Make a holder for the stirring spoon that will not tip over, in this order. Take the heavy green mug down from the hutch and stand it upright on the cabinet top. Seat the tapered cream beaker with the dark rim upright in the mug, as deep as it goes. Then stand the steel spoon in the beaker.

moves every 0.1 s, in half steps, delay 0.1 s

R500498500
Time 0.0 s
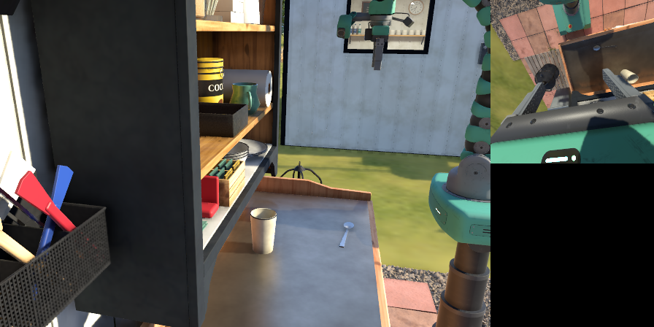C518 R604528595499600500478500403110e656466565

R489500495502502505500
R469506485506504511500
R448510474511508520500
R427514468515510528500
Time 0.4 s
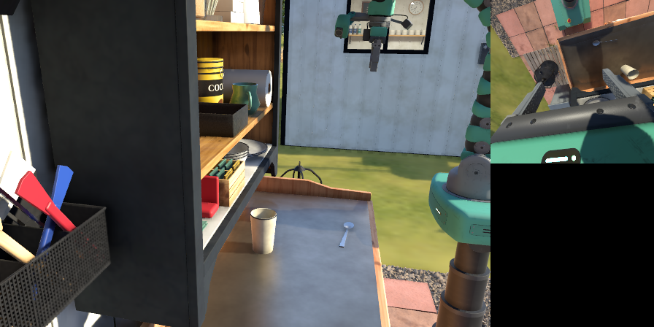C518 R597529592491599505474503403110e656467560

R419516465517510533500
R415514465519512534500
R417512466517512533500
R413512469516512535500
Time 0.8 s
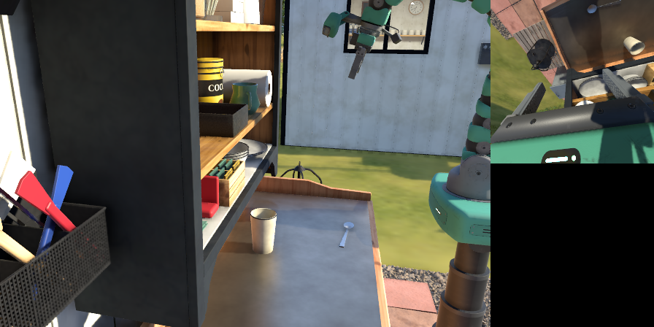C518 R579533585471594519465508407110e654471547

R412510471518512535500
R412510471518512535500
R414510474518510535500
R413508475518510535500
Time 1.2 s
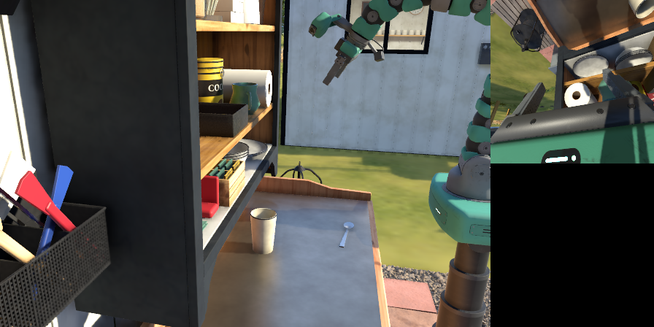C518 R560536578451580534455510411110e648480533

R410506477518510535500
R409506478518512535500
R411504481518512535500
R412500482518512535500
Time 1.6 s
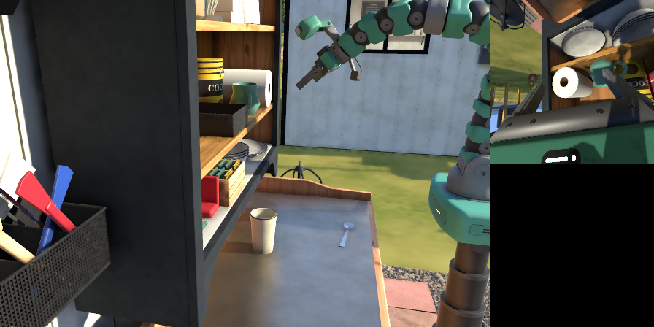C518 R540538573437561548445509417110e638495519

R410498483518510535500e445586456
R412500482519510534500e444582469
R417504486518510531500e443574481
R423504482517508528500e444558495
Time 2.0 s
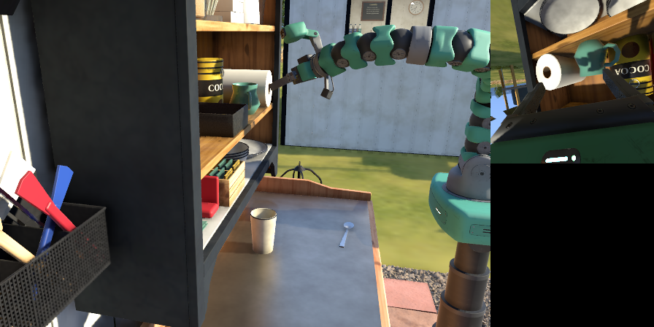C518 R521539569430538561436505423110e625512512

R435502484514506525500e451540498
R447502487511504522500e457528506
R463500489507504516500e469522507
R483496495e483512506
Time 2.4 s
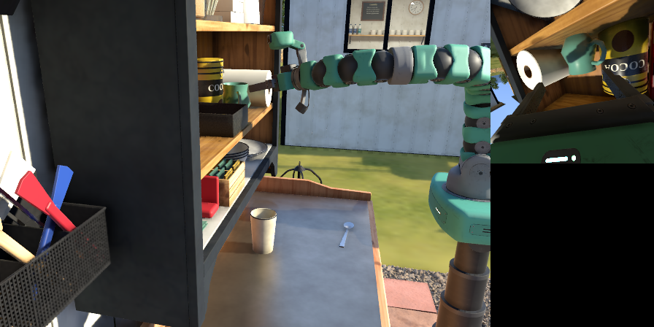C518 R510540566429523567432500427110e616519513

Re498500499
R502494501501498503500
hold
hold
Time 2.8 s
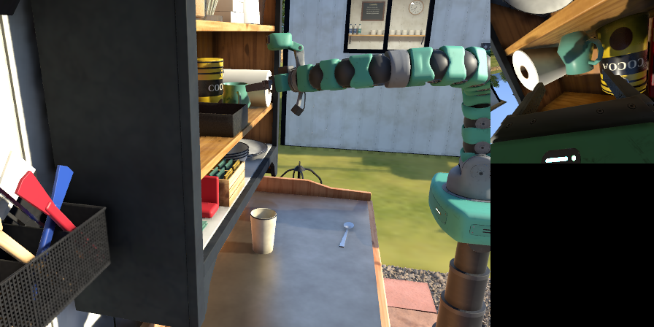C518 R509540566428521566432500427110e615519513

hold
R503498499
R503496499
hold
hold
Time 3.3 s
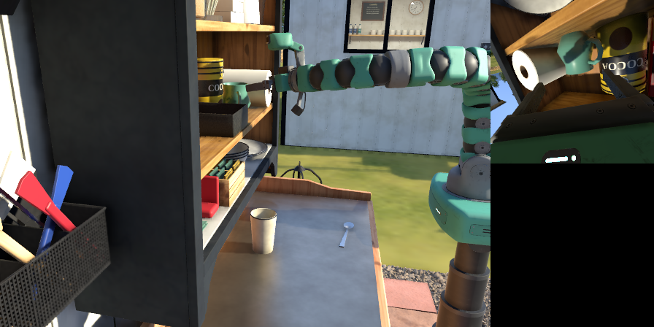C518 R509540566428521566432500427110e616519513

R482494501503502503489
R461492506507504505484
R444494521505502504500
R443496535503500503500
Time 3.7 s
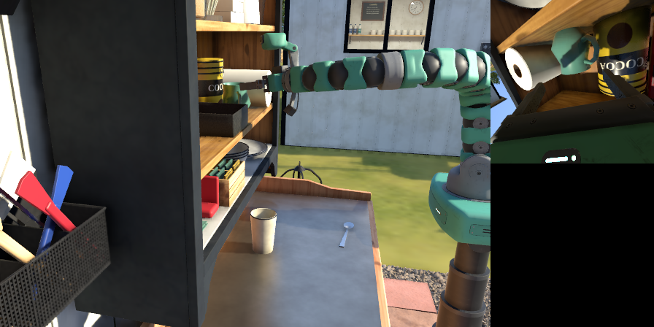C518 R501539567429517568431500428110e608521518

R447498545
R451502547
R457504543e455484538
R466506536e464478524
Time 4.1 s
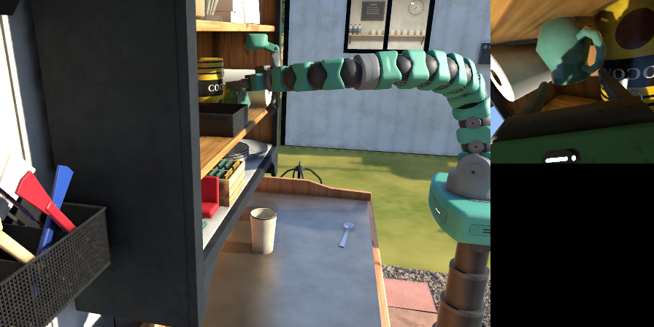C518 R490538577429515569430499428094e597521530

R475518524
R484508517
R495498507
R501498503
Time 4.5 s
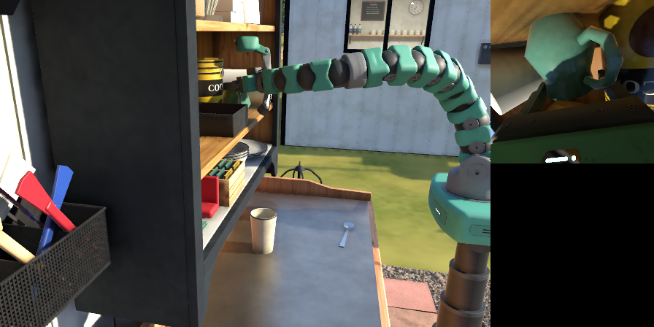C518 R486541581429516568431500428094e593521534

hold
R502496501500500500460
R502498501500500500460
R502498501500500500460
